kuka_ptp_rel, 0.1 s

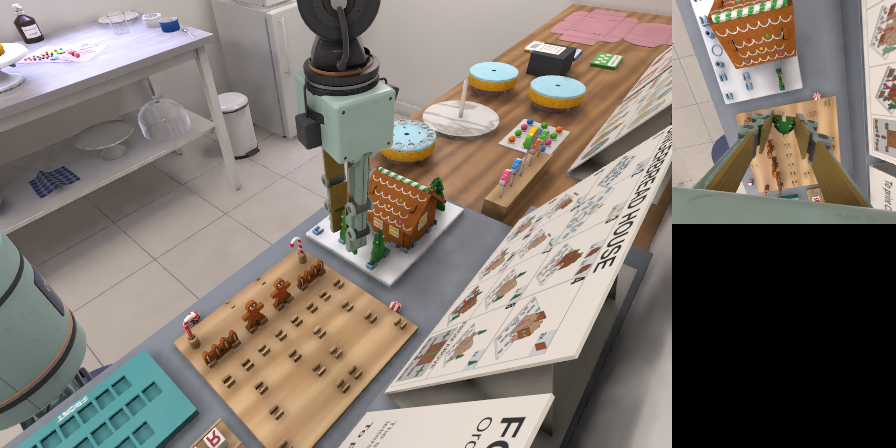R joints 48 33 104 -1 43 -28, 527 -551 1050, -1 0 -100, -33 -94 0, 41. Torso joints 160. Base. Camera 178 -880 1494, 52 53 -67, 67 -74 -6

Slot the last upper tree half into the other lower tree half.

PTP_REL {A1 -0.95, A2 1.04, A3 -2.32, A4 0.31, A5 1.31, A6 -5.31}
GRIP(38.9)
